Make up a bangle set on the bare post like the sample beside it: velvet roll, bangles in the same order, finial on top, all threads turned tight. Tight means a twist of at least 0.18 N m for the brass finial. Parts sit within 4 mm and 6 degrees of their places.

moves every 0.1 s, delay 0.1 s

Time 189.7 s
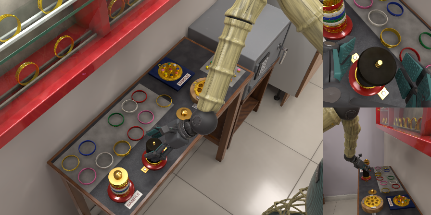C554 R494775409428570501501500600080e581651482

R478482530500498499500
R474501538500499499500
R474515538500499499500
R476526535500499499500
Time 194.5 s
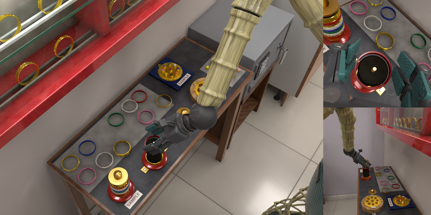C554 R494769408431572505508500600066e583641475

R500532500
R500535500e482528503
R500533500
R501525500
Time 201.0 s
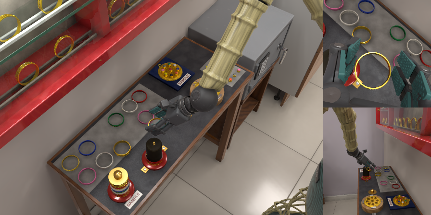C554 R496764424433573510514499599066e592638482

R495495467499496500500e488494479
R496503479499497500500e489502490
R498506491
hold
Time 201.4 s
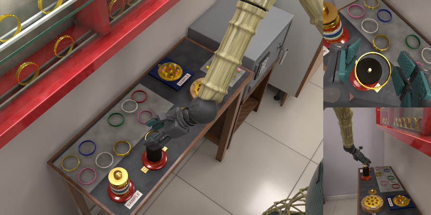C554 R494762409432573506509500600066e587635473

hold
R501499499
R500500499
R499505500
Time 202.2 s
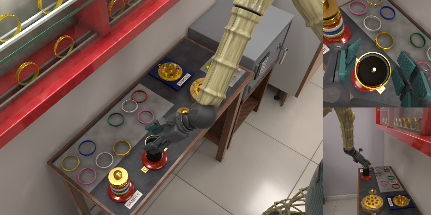C554 R494768408432573506509500600066e583640474

R500538500
R500537500
R500528500e486522501
R501515500e492511499
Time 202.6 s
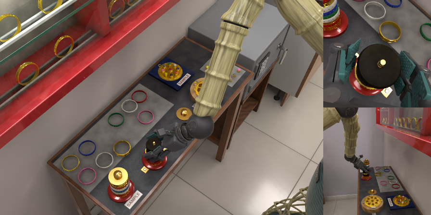C554 R493783409432573506509500600066e575653477

R501505499e497504500
hold
hold
R500501500500500500514
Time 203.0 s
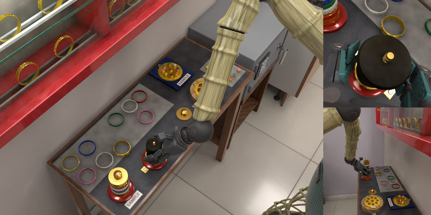C554 R494787409432573506509500600066e573656476

hold
hold
hold
R500495499
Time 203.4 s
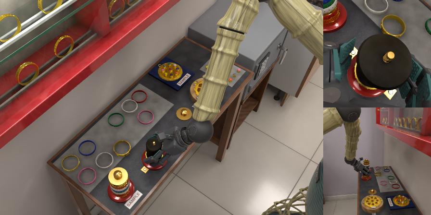C554 R494787409432573506509500600080e572656476

R500487499
R498476500500499500500
R496465500500498500500
R484468499500498501500
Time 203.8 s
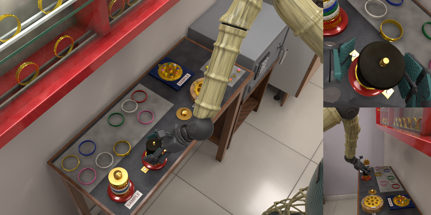C554 R493782408432573506508500600080e575652476

R465485497500497501500
R451502497500497501500e483507482
R448511497500497501500
R450514497501497502500
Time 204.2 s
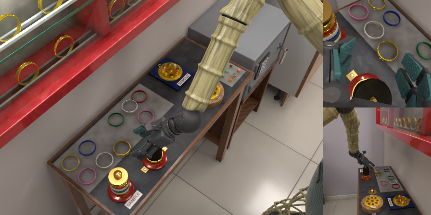C554 R479774407431572503504500600080e575648471

R450515498500497502500
R452518497500497501500
R457520497500497501500e477525484
R468519497500498502500e481524489
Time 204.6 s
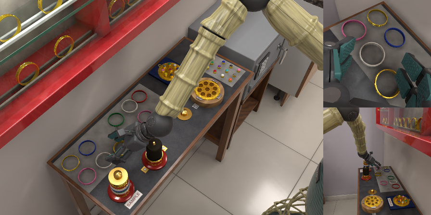C554 R457781406430571500500500600080e564657463

R481517499
R492513500500499501500
hold
hold
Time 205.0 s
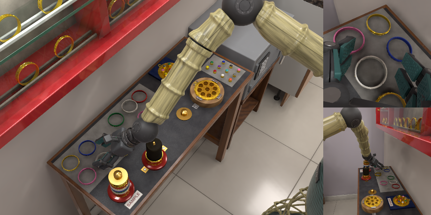C554 R448788405429570498498500600080e558665460

hold
hold
R500507500
R500512500
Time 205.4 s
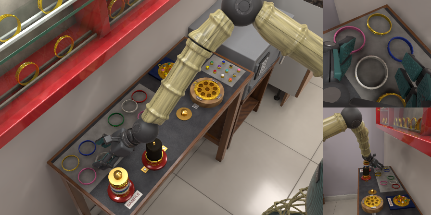C554 R448788405429570498497500600080e558666460

R500514500
R500512500
R500506500
hold
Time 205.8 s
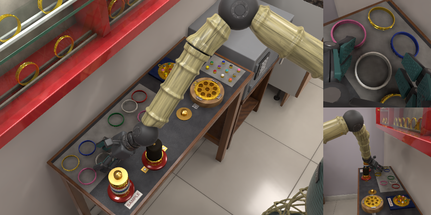C554 R448794405429570498497500600080e557671462

hold
R500500500500500500483
hold
hold
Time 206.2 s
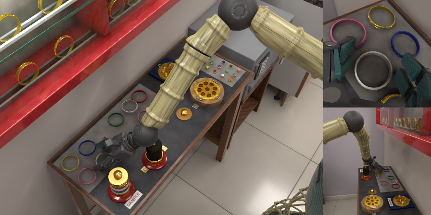C554 R448794405429570498497500600072e557671462

hold
R500499499
R500492499500500500497
R501482500
R506469501
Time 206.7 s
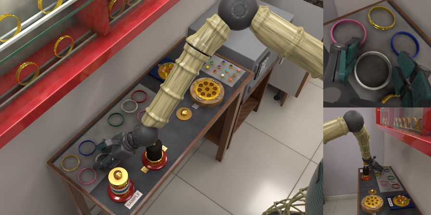C554 R448793405429570498497500600065e557670462

R512460500
R525462501500501500500e522461502
R538468501e526464509
R545473502
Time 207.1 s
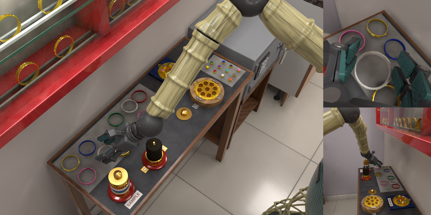C554 R454778406429570498498500600065e564656462

R548476503500501499500
R549478502
R549479501
R546482502
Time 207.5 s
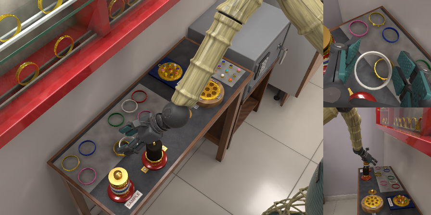C554 R474767407429570499499500600065e577644471

R541488503e525484512
R530498502e515492508
R518505500
R507506500
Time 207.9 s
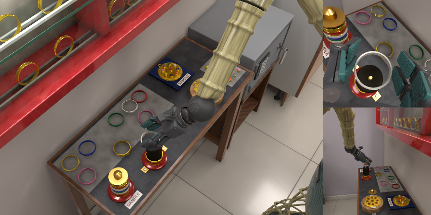C554 R492761408429570499499500600065e588638477

hold
hold
R500500499500501500500
hold
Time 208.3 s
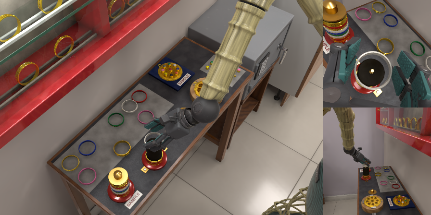C554 R494763408429570499499500600065e588639478

hold
R500507500
R500515500
R500522500
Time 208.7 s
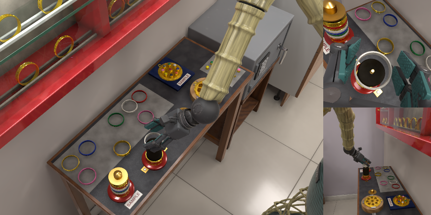C554 R494764408429570500500500600065e587640478

R500526500
R500532500
R500536500
R500531500e485525504
